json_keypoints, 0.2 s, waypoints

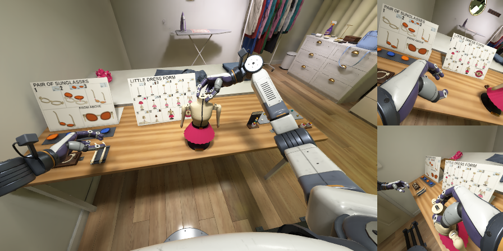R 581 -138 311, -49 64 -59, 80 60 -2, 30, tips 16 23 124, 24 66 125, 7 69 125, -10 43 56, -22 41 51. L 478 293 212, 35 -74 -57, -91 -42 0, 35, tips 15 -21 125, 23 -72 126, 6 -72 125, -10 -41 66, -21 -39 59. Base. Head -8 46. Camera 130 -11 613, 69 -10 -72, -14 -99 0
{"right": {"points": [640.6, -214.1, 382.4, 561.5, -152.8, 311.7, 601.1, -122.9, 310.7], "thumb": [15.5, 23.2, 124.3], "index": [24.2, 66.4, 125.5], "middle": [6.6, 69.3, 125.1], "ring": [-9.9, 42.9, 56.1], "little": [-22.0, 41.5, 50.8]}, "left": {"points": [436.5, 382.1, 281.0, 453.0, 281.3, 212.1, 503.2, 304.8, 212.1], "thumb": [15.5, -21.5, 124.5], "index": [23.3, -71.9, 125.8], "middle": [6.0, -71.9, 125.4], "ring": [-9.9, -40.7, 65.9], "little": [-20.9, -39.5, 59.5]}, "base": [0.0, 0.0, 0.000], "head": [-0.141, 0.799]}

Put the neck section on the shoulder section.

{"right": {"points": [640.6, -214.1, 382.6, 566.4, -149.1, 311.7, 596.2, -126.7, 311.0], "thumb": [15.5, 22.6, 124.3], "index": [24.1, 67.0, 125.5], "middle": [6.6, 69.8, 125.1], "ring": [-10.0, 43.1, 56.0], "little": [-21.6, 41.5, 50.7]}, "left": {"points": [436.5, 382.1, 281.0, 452.9, 281.2, 212.1, 503.4, 304.8, 212.1], "thumb": [15.4, -21.6, 124.5], "index": [23.4, -71.8, 125.8], "middle": [5.9, -71.8, 125.5], "ring": [-9.9, -40.7, 65.8], "little": [-20.7, -39.5, 59.7]}}
